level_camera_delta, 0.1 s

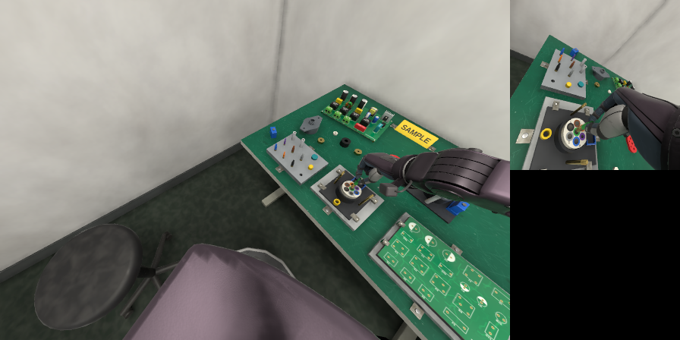R 282 396 226, 0 100 0, -11 0 99, 0, tips 13 33 105, 14 47 106, 5 37 58, -8 35 51, -18 34 47. Base. Camera 1255, 0 84 54, 100 0 0

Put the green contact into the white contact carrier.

R501503499500500500501t501505498i501496498m500500500r500500500l500500500 B500500500
